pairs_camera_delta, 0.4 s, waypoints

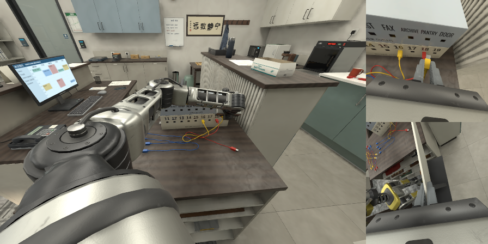R 522 205 1, -30 38 87, 94 28 20, 4. L 219 -40 676, 6 16 98, 100 5 -7, 14. Base. Head 55 35. Camera 499, 0 -82 -57

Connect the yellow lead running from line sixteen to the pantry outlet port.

R: position x=-2 y=-2 z=-1 rotation rx=+0.5 ry=+0.0 rz=-0.1 grip=-4 | L: position x=+0 y=-21 z=+19 rotation rx=+0.0 ry=-8.2 rz=-5.8 grip=-14 | base forward=+0 left=+0 turn_left=+0.0
